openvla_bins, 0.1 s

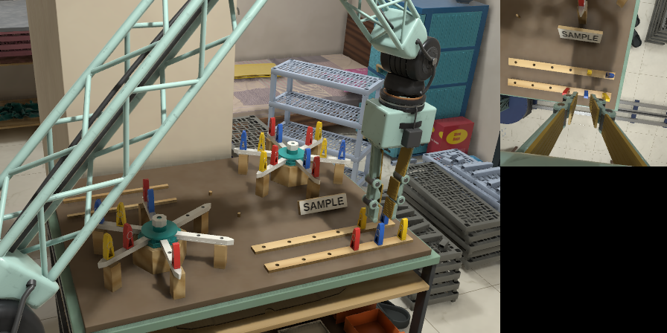R 284 90 1304, -7 90 44, 92 -11 37, 32. Base. Camera 1538, 5 -89 -45

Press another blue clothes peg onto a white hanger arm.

128 129 129 128 128 128 47 128 128 128
